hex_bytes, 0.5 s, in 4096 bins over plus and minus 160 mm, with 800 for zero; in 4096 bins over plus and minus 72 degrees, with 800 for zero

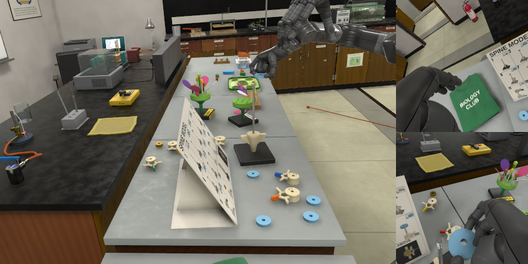R 212 319 1191, -38 87 -32, -65 0 76, 24, tips 17 20 107, 17 73 107, 6 45 66, -10 41 59, -22 41 54. L 233 116 727, 0 100 0, 98 0 18, 96, tips 15 12 123, 21 -106 124, 4 -106 125, -13 -107 122, -28 -104 102. Base. Camera 638, -3 40 91, 100 7 0

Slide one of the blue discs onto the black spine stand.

9517F992E800800800C6A8008008008008008008008008008008008008008008007FF7F8803800800800000800800800800800800800800800800800800800800800800800800
